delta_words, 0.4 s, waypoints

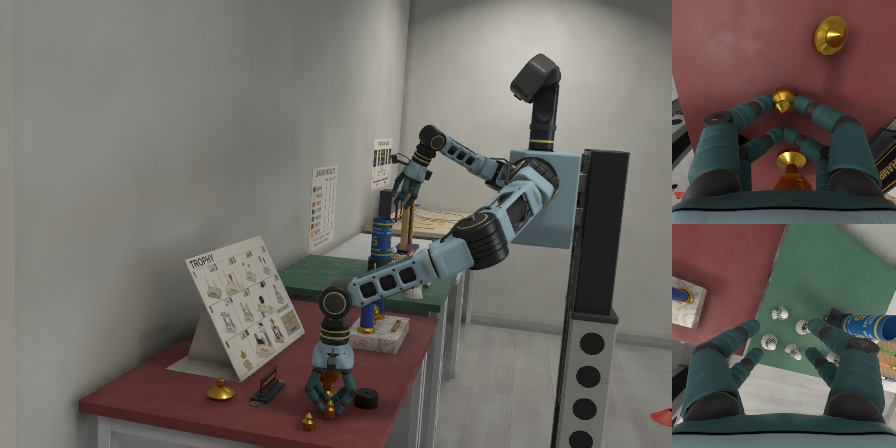R 220 222 2202, -37 91 21, -9 -26 96, 48, tips 19 -32 131, 19 32 131, -19 33 131, -19 -33 131. L 22 565 1347, 0 100 0, -100 0 5, 18, tips 19 16 129, 19 -18 130, -19 -5 125, -19 5 125. Base. Camera 587, 1 14 99, 100 -6 0

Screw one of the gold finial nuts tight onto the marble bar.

R right 0 open 1t500500500i500500500m500500500r500500500 L left 3 up 155 away 8 ccw 27 close 15t500476488i500537476m500522485r500477485 B500500500
